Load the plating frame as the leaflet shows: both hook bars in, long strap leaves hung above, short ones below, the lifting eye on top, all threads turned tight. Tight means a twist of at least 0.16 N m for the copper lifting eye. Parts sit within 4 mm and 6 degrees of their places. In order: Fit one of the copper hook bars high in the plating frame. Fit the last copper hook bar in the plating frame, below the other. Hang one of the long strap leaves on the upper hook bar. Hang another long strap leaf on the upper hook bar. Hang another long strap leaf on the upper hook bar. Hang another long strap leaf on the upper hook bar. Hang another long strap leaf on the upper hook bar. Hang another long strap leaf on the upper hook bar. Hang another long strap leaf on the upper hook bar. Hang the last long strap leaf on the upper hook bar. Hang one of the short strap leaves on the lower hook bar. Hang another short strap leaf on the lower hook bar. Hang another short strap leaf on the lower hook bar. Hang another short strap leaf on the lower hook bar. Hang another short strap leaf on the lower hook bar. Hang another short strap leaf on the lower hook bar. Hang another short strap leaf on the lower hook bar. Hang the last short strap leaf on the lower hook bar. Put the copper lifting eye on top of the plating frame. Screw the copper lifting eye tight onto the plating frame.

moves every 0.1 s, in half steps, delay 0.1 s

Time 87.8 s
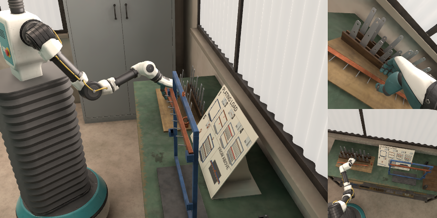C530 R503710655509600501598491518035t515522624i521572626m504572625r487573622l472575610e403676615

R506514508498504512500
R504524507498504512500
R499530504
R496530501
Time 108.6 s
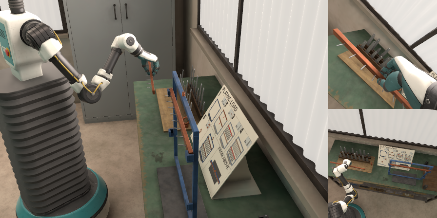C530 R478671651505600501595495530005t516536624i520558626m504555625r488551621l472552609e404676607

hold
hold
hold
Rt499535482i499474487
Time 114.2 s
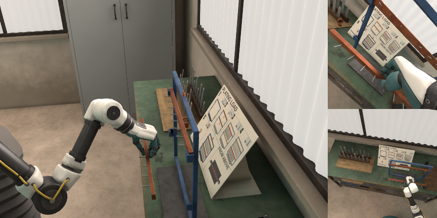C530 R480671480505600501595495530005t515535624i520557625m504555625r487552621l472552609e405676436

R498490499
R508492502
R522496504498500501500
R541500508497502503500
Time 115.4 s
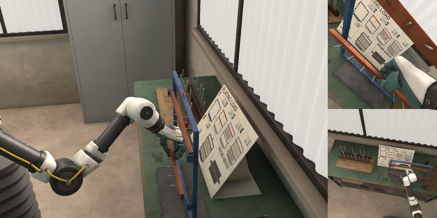C530 R503677484499600497596502528006t515535624i521557625m504555625r487552621l472552609e417667446

R510490503
hold
hold
hold
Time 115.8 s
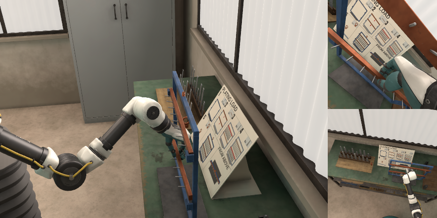C530 R506678484498600497596502528006t514535624i522556625m505555625r487553622l472552609e419665448

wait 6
R496488499
hold
hold
hold
hold
hold
R500490500498502499500t500535483i498475487m500492496r502491496
R502490501
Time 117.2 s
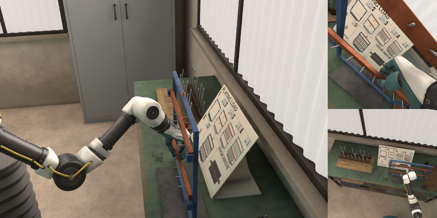C530 R506678484499600496596502527006t514535624i521556625m505555625r487553622l472552609e419665448

R502488501499504498500
R500488500497504497500
R500488500
R500490500498502499500
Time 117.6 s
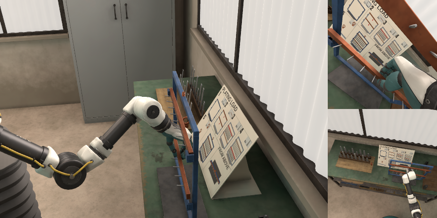C530 R507678484500600495597502525006t514535624i520556625m504555625r488552622l472552609e419664449

R500490500499502498500
R500492500
R498494499498502499500
R498498499
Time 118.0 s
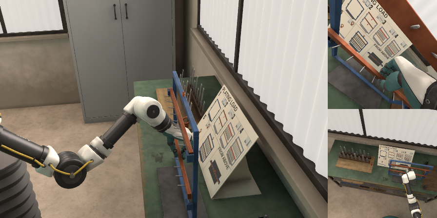C530 R508678484501600494597501524006t514535624i520556625m504555625r488552622l472552609e419664450

R498500501
R498500501
R498502501
R498502499
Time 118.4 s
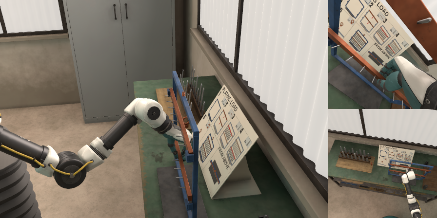C530 R508680484500600494597501523006t514535624i520556625m504555625r488552622l472552609e419664450

R498502499
R498502499
R498502501
R498502501
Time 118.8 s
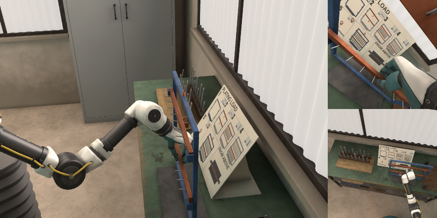C530 R509682484500600494597502523006t514534624i520556625m504555625r488552622l472552609e418665450

R499500502
R500500500
R500502500
R498504499
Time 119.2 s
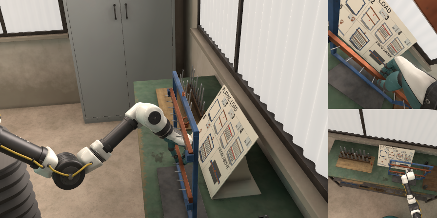C530 R509684484500600494597501523006t514534624i520555625m504554625r488552622l472552609e418665450

R498490499
R498490499
hold
hold
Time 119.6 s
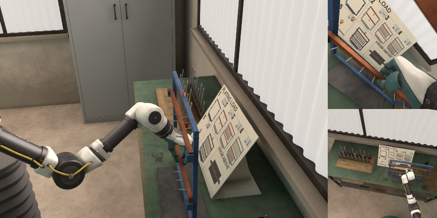C530 R509684484500600494597502523006t514534624i520555625m504554625r488552622l472552609e418665450

hold
R498484501
R498476501
Rt501536482i499477488r500492496
hold
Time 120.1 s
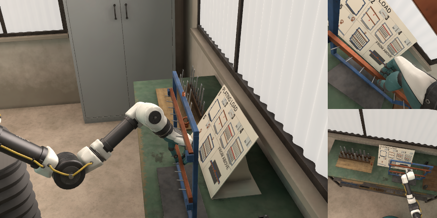C530 R509683484500600494597502523006t514534624i520555625m504554625r488552622l472552609e418665450

hold
Rr502493497
Rr502494497
hold
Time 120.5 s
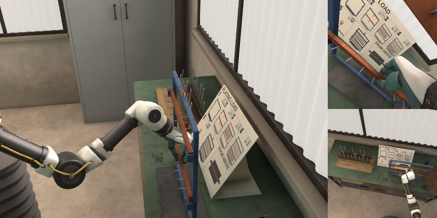C530 R509682484500600494597502523006t514534624i521555625m504554625r487552622l472552609e418665451

Rr501492496
hold
R499488502
hold
R499490502
R498492501
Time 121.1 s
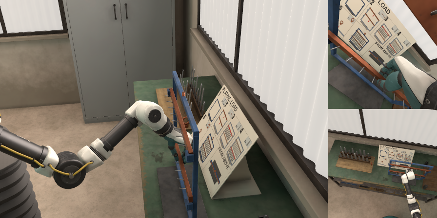C530 R509682484500600494597502523006t514534624i521555625m504554625r487552622l472552609e418665451

R498496501
R498500499
R498502499
R498502499
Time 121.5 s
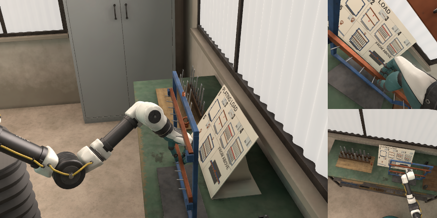C530 R509683484500600494597502523006t514534624i521555625m504554625r487552622l472552609e418665451

R498502501
R498502501
R498500501
R498500499
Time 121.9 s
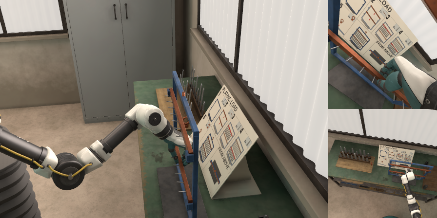C530 R509685484500600494597502523006t514534624i521555625m504554625r487552622l472552609e417666450

R498502499
R498504499
R498490501
hold
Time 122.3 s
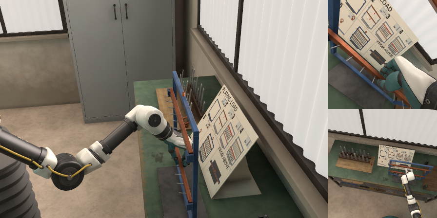C530 R509686484500600494597501523006t514534624i521555625m504554625r487552622l472552609e417666450

hold
hold
hold
Rt502535483i499479489m501494497r502493496
R498496499t500518494i499489496m500497499r501497498
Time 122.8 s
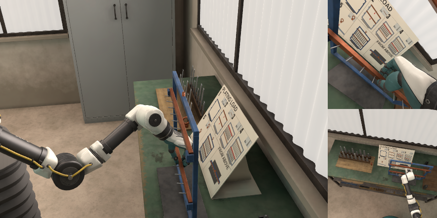C530 R509686484500600494597502523006t514534624i521555625m504554625r487552622l472552609e417666450

Rt500499500i501500500m499500500r499500500
Rt500498500i501502500m500502500r499502500l500503500
R496498499500500500500t500496500i500504500m500504500r500504500l500505500
Rt500491499i500512500m500513500r500518500l499515500
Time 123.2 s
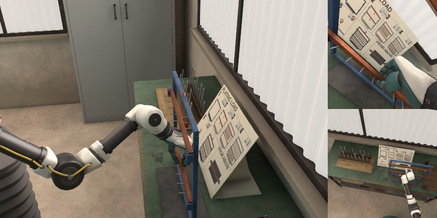C530 R509686485500600494597501523011t515530625i521557625m504556625r486553622l472554609e417666450

Rr500515500l500515500
Rt500496500r501510500
Ri500502500r501503500l501505500
Rt501502500
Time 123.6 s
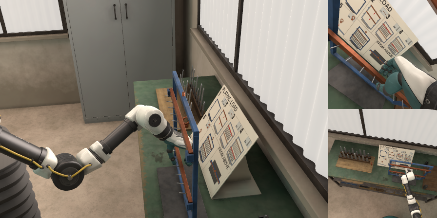C530 R509686484500600494597501523029t514523624i521568625m504568625r487568622l472570609e417666450

hold
R498484501l500501500
R498468501
R485452500501502498500
R466446496503508497500
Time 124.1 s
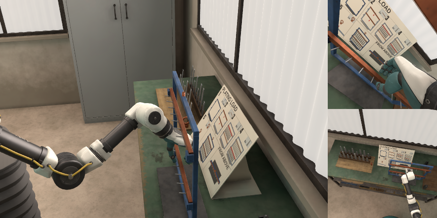C530 R509683484500600494597501523028t515525624i521568625m504568625r487569622l473571609e418665450

R440450492508514494500
R416458489511520493500
R401464489511522491500
R397466490511524491500
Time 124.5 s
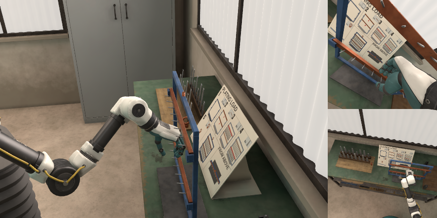C530 R497674483504600499599496513028t515525624i521568625m504568625r487569622l472571609e413670448

R411472492511520493500
R429478493507516496500
R457486496504510499500
R480492498
